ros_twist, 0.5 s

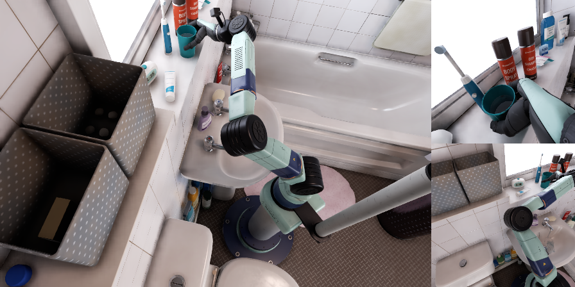R 648 135 1184, 28 76 -59, 94 -34 0, 55, tips 17 10 124, 22 78 125, 4 81 125, -12 79 122, -27 74 109. Camera -80 515 1880, 38 -30 -88, -54 -84 5

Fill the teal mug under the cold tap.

twist: {linear: {x: 0.000, y: 0.002, z: 0.009}, angular: {x: 0.00, y: -0.01, z: 0.00}}
gripper: {position: 0.040}
thumb: {thumb_x: 0.000, thumb_y: 0.000, thumb_z: 0.000}
index: {index_x: 0.000, index_y: 0.000, index_z: 0.000}
middle: {middle_x: 0.000, middle_y: 0.000, middle_z: 0.000}
ring: {ring_x: 0.000, ring_y: 0.000, ring_z: 0.000}
little: {little_x: 0.000, little_y: 0.000, little_z: 0.000}
